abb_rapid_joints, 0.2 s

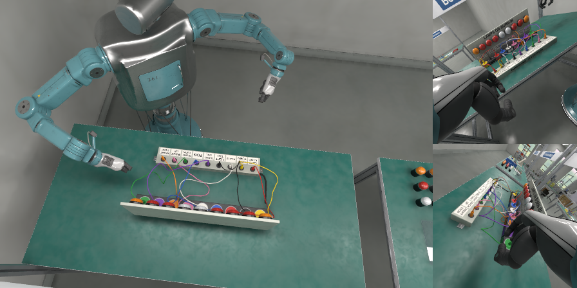R joints 4 72 0 118 88 -63 -15, 390 -331 187, -8 7 -99, 75 66 -1, 10, tips 17 29 107, 18 65 107, 6 44 74. L joints -7 66 18 104 100 -76 -30, 371 401 189, -17 -20 -97, -77 64 0, 10, tips 18 -29 106, 18 -65 107, 6 -44 74. Torso joints 352. Base. Camera 912 -198 1293, -35 23 -91, 49 87 3
T_ROB_R: MoveAbsJ [3.5,72.1,-0.3,118.4,88.2,-62.9,-15.0], vmax, fine, tool0;
T_ROB_R: g_MoveTo 10.0;
T_ROB_R: Set_thumb [17.4,29.4,106.5];
T_ROB_R: Set_index [17.9,65.1,107.3];
T_ROB_R: Set_middle [6.5,43.8,74.0];
T_ROB_L: MoveAbsJ [-6.6,65.9,18.5,104.4,99.8,-76.4,-30.0], vmax, fine, tool0;
T_ROB_L: g_MoveTo 10.1;
T_ROB_L: Set_thumb [17.7,-29.3,106.5];
T_ROB_L: Set_index [17.8,-65.0,107.4];
T_ROB_L: Set_middle [6.4,-43.9,74.2];
Set_torso [351.8];
Set_base [0.0,0.0,0.0];

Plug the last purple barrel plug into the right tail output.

T_ROB_R: MoveAbsJ [-9.0,72.2,14.1,109.0,100.8,-67.0,-26.5], vmax, fine, tool0;
T_ROB_R: g_MoveTo 9.8;
T_ROB_R: Set_thumb [17.3,29.6,106.5];
T_ROB_R: Set_index [17.7,65.4,107.2];
T_ROB_R: Set_middle [6.5,43.8,74.1];
T_ROB_L: MoveAbsJ [-6.6,66.0,18.4,104.4,99.8,-76.4,-30.0], vmax, fine, tool0;
T_ROB_L: g_MoveTo 9.9;
T_ROB_L: Set_thumb [17.6,-29.1,105.9];
T_ROB_L: Set_index [17.8,-64.8,107.3];
T_ROB_L: Set_middle [6.4,-43.9,74.4];
Set_base [0.1,0.1,0.0];
